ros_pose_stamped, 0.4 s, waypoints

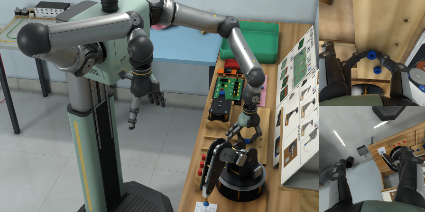R 400 -296 456, 1 0 -100, 0 100 0, 126, tips 0 -75 145, 23 74 147, 0 74 147, -23 74 147. L 550 244 22, 1 -1 -100, 93 36 0, 19, tips 0 19 144, 23 -90 139, 0 -18 146, -23 -89 140. Camera 1134 -1301 1353, -46 68 -57, 84 54 -4
right_pose: {position: {x: 0.3999, y: -0.2959, z: 0.4561}, orientation: {x: 0.000, y: 1.000, z: -0.002, w: 0.003}}
right_gripper: {position: 0.1261}
right_thumb: {thumb_x: 0.0000, thumb_y: -0.0753, thumb_z: 0.1451}
right_index: {index_x: 0.0230, index_y: 0.0737, index_z: 0.1467}
right_middle: {middle_x: 0.0000, middle_y: 0.0737, middle_z: 0.1467}
right_ring: {ring_x: -0.0230, ring_y: 0.0737, ring_z: 0.1467}
left_pose: {position: {x: 0.5503, y: 0.2444, z: 0.0220}, orientation: {x: 0.568, y: 0.823, z: -0.003, w: 0.006}}
left_gripper: {position: 0.0191}
left_thumb: {thumb_x: 0.0000, thumb_y: 0.0190, thumb_z: 0.1442}
left_index: {index_x: 0.0230, index_y: -0.0903, index_z: 0.1390}
left_middle: {middle_x: 0.0000, middle_y: -0.0178, middle_z: 0.1456}
left_ring: {ring_x: -0.0230, ring_y: -0.0888, ring_z: 0.1400}

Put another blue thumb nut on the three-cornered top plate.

right_pose: {position: {x: 0.3999, y: -0.2960, z: 0.4561}, orientation: {x: 0.000, y: 1.000, z: -0.003, w: 0.003}}
right_index: {index_x: 0.0230, index_y: 0.0736, index_z: 0.1468}
left_pose: {position: {x: 0.5500, y: 0.2446, z: 0.0261}, orientation: {x: 0.568, y: 0.823, z: -0.003, w: 0.006}}
left_gripper: {position: 0.0043}
left_thumb: {thumb_x: 0.0000, thumb_y: 0.0055, thumb_z: 0.1385}
left_index: {index_x: 0.0230, index_y: -0.0869, index_z: 0.1410}
left_middle: {middle_x: 0.0000, middle_y: 0.0040, middle_z: 0.1366}
left_ring: {ring_x: -0.0230, ring_y: -0.0812, ring_z: 0.1440}
